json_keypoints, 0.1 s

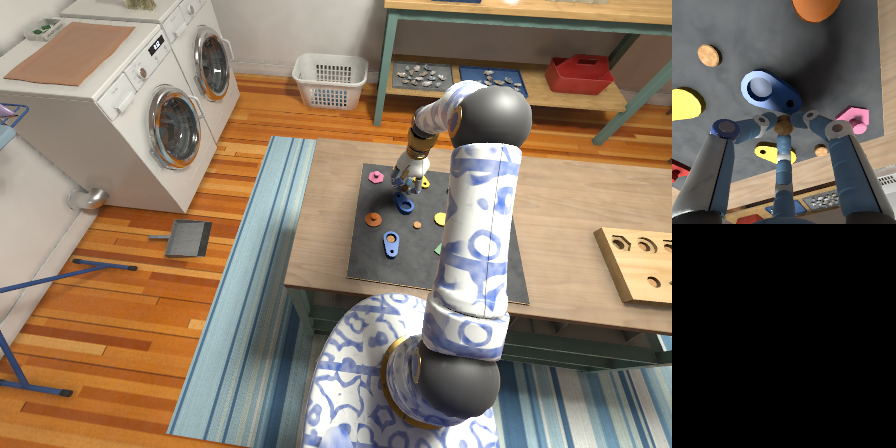R 598 11 68, 1 0 -100, 84 54 1, 19, tips 0 -17 146, 15 9 147, -16 9 146. Base. Camera 8 159 777, 52 6 -85, 12 -99 0
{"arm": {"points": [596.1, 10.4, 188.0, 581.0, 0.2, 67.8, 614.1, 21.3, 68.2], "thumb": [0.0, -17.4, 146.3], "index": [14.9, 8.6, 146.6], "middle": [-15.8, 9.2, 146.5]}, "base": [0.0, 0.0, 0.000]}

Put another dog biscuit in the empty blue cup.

{"arm": {"points": [560.0, 1.1, 190.0, 549.7, -4.9, 70.0, 571.0, 7.4, 70.1], "thumb": [0.0, -11.6, 144.3], "index": [7.0, 3.9, 142.8], "middle": [-8.2, 4.9, 142.9]}}
